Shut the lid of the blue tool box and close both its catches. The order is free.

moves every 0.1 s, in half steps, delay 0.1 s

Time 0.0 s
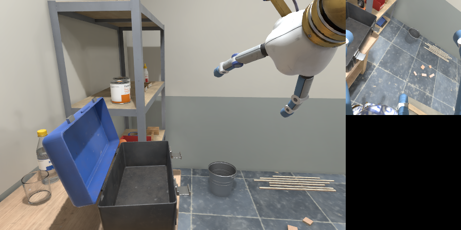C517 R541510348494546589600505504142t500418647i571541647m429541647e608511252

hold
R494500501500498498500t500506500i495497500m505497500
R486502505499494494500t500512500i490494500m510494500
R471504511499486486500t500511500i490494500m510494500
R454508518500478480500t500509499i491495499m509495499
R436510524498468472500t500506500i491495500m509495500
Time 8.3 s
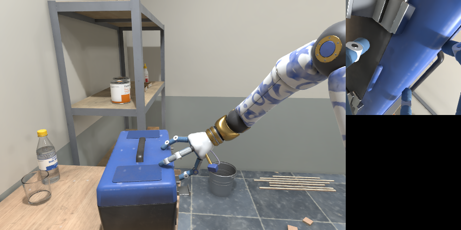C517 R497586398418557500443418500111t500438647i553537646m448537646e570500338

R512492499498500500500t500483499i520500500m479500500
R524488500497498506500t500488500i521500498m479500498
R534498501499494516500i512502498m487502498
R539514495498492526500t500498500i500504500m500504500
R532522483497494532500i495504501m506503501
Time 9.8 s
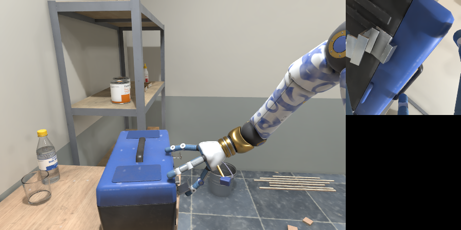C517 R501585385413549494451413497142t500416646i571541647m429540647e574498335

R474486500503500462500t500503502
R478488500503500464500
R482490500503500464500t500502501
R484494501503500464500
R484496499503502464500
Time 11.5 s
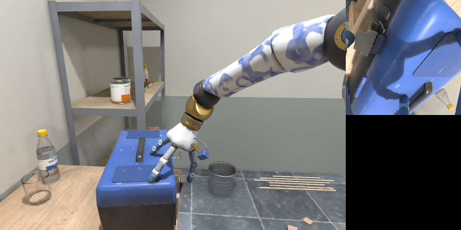C517 R494583385455589498411455493142t500422647i573543645m429543646e564495325

Rt500513503i497497502
Rt500512502
Rt500512502i497496502
hold
hold
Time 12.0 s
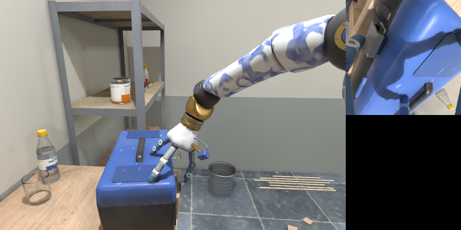C517 R494583385455590497411455494140t500434651i572544645m429544646e564495325

hold
R500502500t500502500i499497501m500498501
R504496500t500499500i500499500m500499500
R512488505500500500500i501500500m500499500
R517480514499500506500m500500499
R517486534499500516500t500498500i500501500m500501500
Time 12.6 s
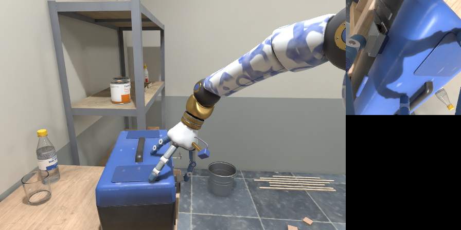C517 R495582385456590497411455494141t500433651i572544645m429544646e565495324

R516496552498500526500t500491498i499498500m500499500
R517506562497500532500t500489497i498497501m500498501
R516508568497500534500t500489497
R516510574497502534500t500493498m500498501
R517516578499502536500t500496498e512536571
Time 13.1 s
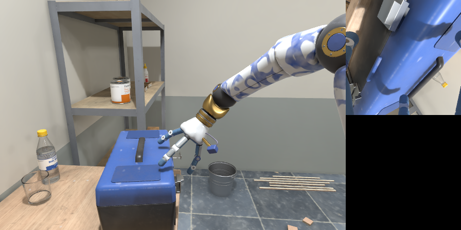C517 R499580399436577495424436495142t500423649i572542646m429542646e568498334

R517518576499500536500t500498499
R517518578499500536500
R519520580497502536500
R517524582497502534500
R509526575499502532500
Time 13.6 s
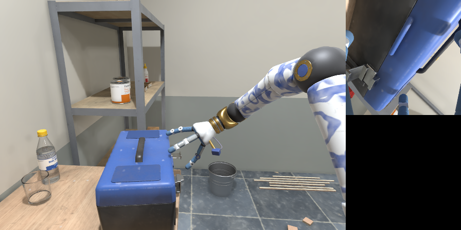C517 R503584421414551494449414497142t500418647i571542646m429541647e574512356

R502524566499502530500
R495516556500500526500
R490508543498500520500
R483496529500502504500
R479484514501502490500
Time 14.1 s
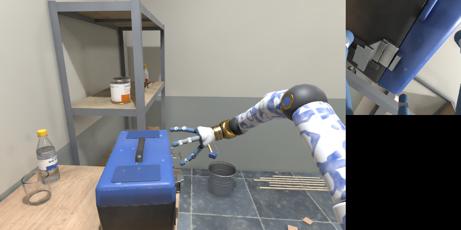C517 R503589438404528493472404498142t500418647i571542646m429541647e579532373

R474478504502502476500
R474480500503500468500
R472482498503500464500
R474484498503502464500
R474484496503500464500
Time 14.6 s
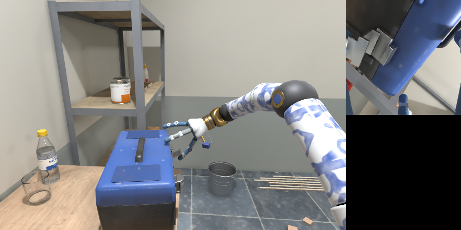C517 R497585440413549494451413497142t500416646i571542646m429541647e570527369

R474488498501500464500t500503501
R478490498501500464500
R482492498503500466500t500503501
R484494499503500464500
R484498499503500464500t500501500
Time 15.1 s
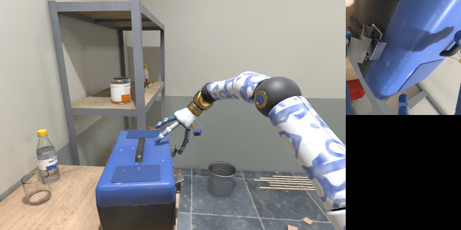C517 R492582440434575495425433495142t500419647i571542646m429541647e558526366

R488502499503500470500
R492506499502500474500t500499500
R496508500502500482500t500499500
R498512500501500490500m501499500
Ri499498501m501498500
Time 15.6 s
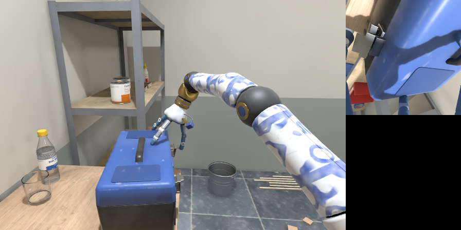C517 R490582440455589498411455494142t500419647i572543646m428542646e548531366

hold
Ri498495502m502496501
hold
Rt500501499
Rt500507502
Rt500514504i498495502
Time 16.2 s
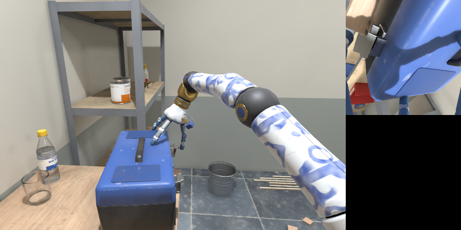C517 R490583440455589498411455494142t500419647i572544645m428543645e548532366

Rt500515504m502496502
Rt500516504
Rt500512502
Rt500511502
hold
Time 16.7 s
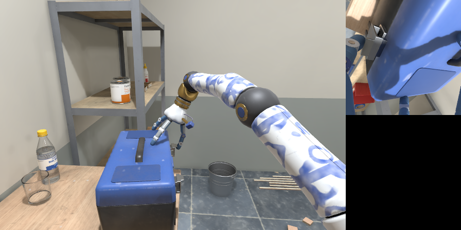C517 R490583440455590498411455494140t500434651i572544645m428544645e548532366

hold
hold
R496508498t500502500i499497501m501498501
R500502498t500500499i500500501m500500501
R508492501t500499500i501500500m500499500
R516480501500500500500i501500500m500499500
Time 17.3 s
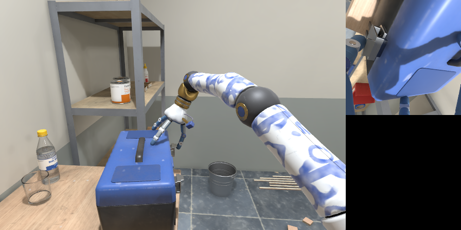C517 R491582439456590497411456494141t500434651i572545646m428545646e548531366

R528466500499500508500
R540456502499500516500t500493499i499499500m500499500
R548446502498500522500t500489497i499498500
R552438503498500524500t500488497i499497501m501498501
R552432503498500524500t500491497
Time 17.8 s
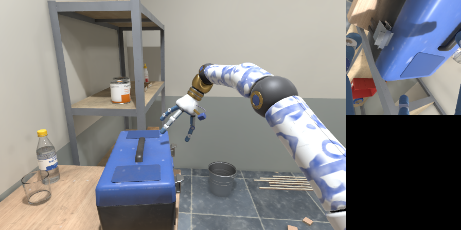C517 R500571440445583497417445495142t500426649i571543646m428543646e556525365

R546434504498500520500
R534450503499498514500e522496500
R522466502499498510500t500498499
R510484501
hold
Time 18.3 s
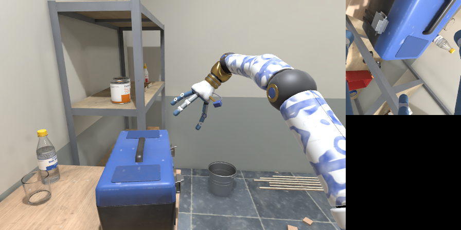C517 R509557441433574496426433495142t500419647i571541647m429542646e565521364

hold
R500500498
hold
hold
hold
hold
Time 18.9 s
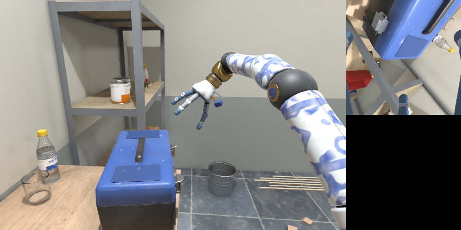C517 R510557441433574495426433495142t500418647i571541647m429542646e566521364

hold
hold
hold
hold
hold
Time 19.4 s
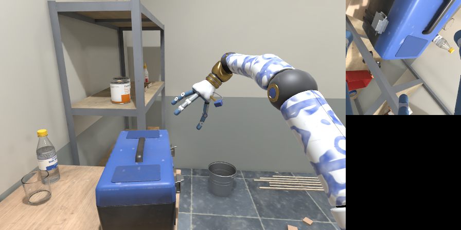C517 R510557441433574495426433495142t500418647i571541647m429542646e565521364

done
